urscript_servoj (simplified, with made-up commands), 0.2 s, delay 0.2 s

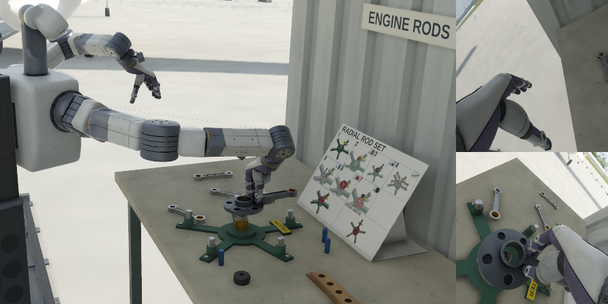R joints 53 95 -59 69 132 -87 -95, 377 -618 117, 0 1 -100, 40 92 1, 16, tips 13 31 125, 23 61 126, 7 62 126, -10 43 56, -22 42 51. L joints 109 26 -84 115 -106 95 -92, 485 23 269, 0 0 -100, -100 0 0, 96, tips 15 12 123, 21 -106 124, 4 -106 125, -13 -107 122, -28 -104 102. Torso joints 683. Base. Camera -850 -1689 796, 68 66 -32, 70 -71 3
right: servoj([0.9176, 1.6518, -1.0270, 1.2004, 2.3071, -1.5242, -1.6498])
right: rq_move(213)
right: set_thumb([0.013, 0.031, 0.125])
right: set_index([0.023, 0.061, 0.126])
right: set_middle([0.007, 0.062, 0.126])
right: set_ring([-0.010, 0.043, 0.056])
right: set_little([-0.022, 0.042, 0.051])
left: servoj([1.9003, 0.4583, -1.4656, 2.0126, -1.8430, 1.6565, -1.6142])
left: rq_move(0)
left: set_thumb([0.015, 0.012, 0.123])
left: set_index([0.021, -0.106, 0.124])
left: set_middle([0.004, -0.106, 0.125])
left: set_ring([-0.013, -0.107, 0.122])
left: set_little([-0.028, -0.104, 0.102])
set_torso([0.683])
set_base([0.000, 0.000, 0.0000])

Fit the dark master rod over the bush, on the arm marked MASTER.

right: servoj([0.8822, 1.6618, -1.0790, 1.2220, 2.3542, -1.4411, -1.6541])
right: rq_move(253)
right: set_thumb([0.018, 0.065, 0.109])
right: set_index([0.020, 0.042, 0.118])
right: set_middle([0.006, 0.047, 0.118])
right: set_ring([-0.011, 0.043, 0.055])
left: servoj([1.9001, 0.4634, -1.4647, 2.0183, -1.8430, 1.6561, -1.6131])
set_base([0.000, 0.000, -0.0001])
